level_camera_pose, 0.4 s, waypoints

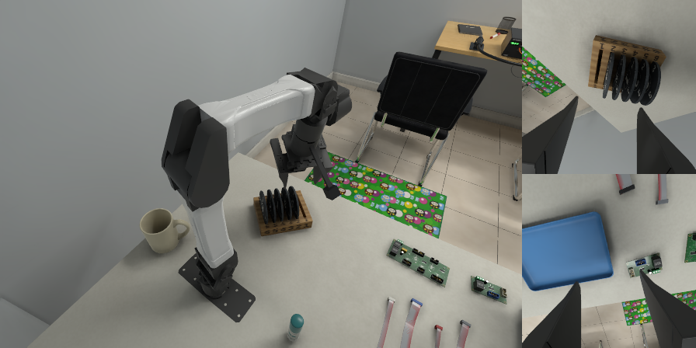R 571 534 189, -2 100 -3, -84 0 55, 75. L 97 480 454, -6 96 26, -98 -1 -20, 75. Camera 648, 0 70 71, 100 0 0
R643634297498600497416500555075 L524620363494596526402499480075

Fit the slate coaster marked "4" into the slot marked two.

done
